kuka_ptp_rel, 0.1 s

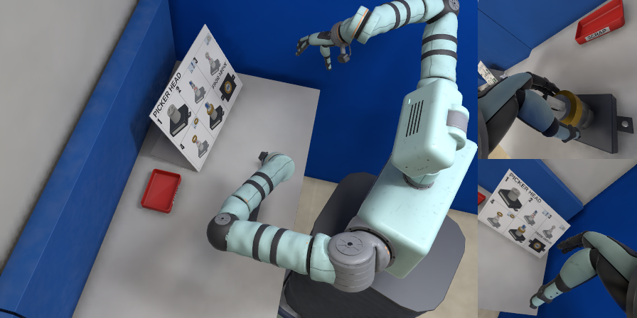R joints 82 90 -47 132 115 -101 96, 405 -246 423, 0 0 -100, 100 0 0, 81, tips 13 -10 103, 18 89 104, 3 90 105. L joints 72 31 -90 107 109 -142 -146, 386 112 95, -1 1 -100, -43 -90 0, 66, tips 13 0 104, 18 -79 106, 3 -79 105. Torso joints 304. Base. Camera 117 615 1397, 25 -42 -87, -83 -56 3

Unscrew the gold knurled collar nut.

L: GRIP(65.2)
L: SET_thumb({thumb_x -0.1, thumb_y -2.3, thumb_z -0.4})
L: SET_middle({middle_x 0.0, middle_y 1.3, middle_z 0.0})
